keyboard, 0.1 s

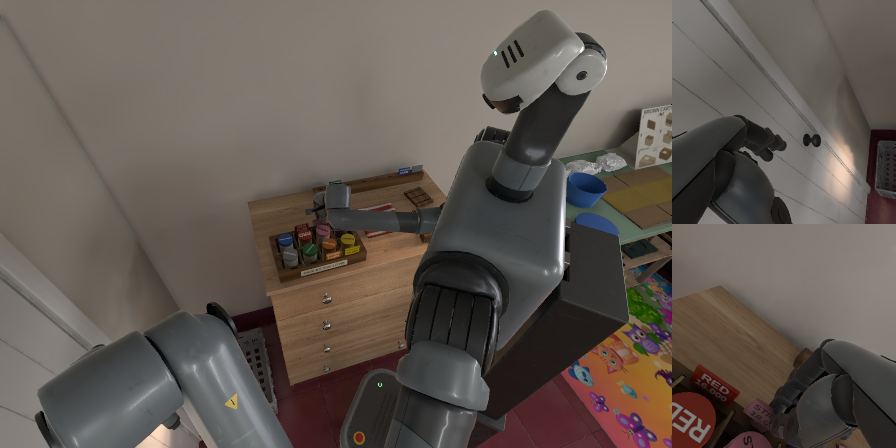R -35 826 831, -3 100 5, -33 -6 94, 0, tips 17 38 124, 24 53 125, 6 53 124, -14 42 57. L -245 464 139, 0 100 0, 89 0 -45, 96, tips 17 13 122, 29 -106 123, 6 -107 125, -18 -107 121. Base. Camera 920, 2 72 70, 100 -2 0

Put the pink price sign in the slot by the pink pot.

R> f1 w1
